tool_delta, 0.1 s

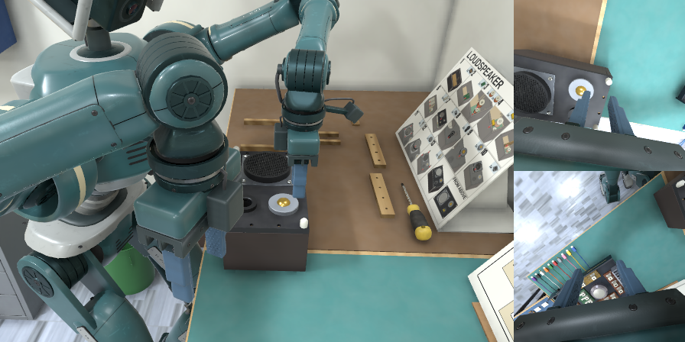R -59 347 325, 0 100 1, 42 -1 91, 56. L 73 463 628, 0 100 -1, -3 -1 -100, 31. Base. Camera 656, 0 57 82, 100 0 0

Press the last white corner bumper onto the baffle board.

L484480463500500500536 B500500500
